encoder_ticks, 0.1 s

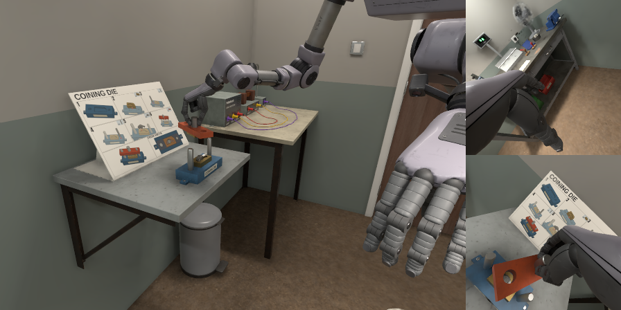R joints -8 22 103 -9 -71 56, 424 -458 171, 1 -1 -100, 68 -73 2, 15, tips 15 33 124, 22 62 125, 5 63 125, -12 43 56, -28 40 50. L joints 14 1 100 1 -76 0, 549 276 232, 0 0 -100, -100 0 0, 96, tips 15 12 123, 26 -105 124, 5 -106 125, -16 -106 122, -40 -102 103. Torso joints 687. Base. Camera 871 368 417, -56 -75 -36, -81 58 4
1962,2297,3215,1946,1238,2686,15,15,33,124,22,62,125,5,63,125,-12,43,56,-28,40,50,2202,2055,3185,2054,1178,2050,96,15,12,123,26,-105,124,5,-106,125,-16,-106,122,-40,-102,103,687,0,0,2048

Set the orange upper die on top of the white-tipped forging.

2021,2223,3176,1829,1135,2801,0,24,83,90,20,33,111,5,34,107,-12,43,56,-28,40,50,2203,2054,3183,2054,1179,2050,96,15,12,123,26,-105,124,5,-106,125,-16,-106,122,-40,-102,103,688,0,0,2048
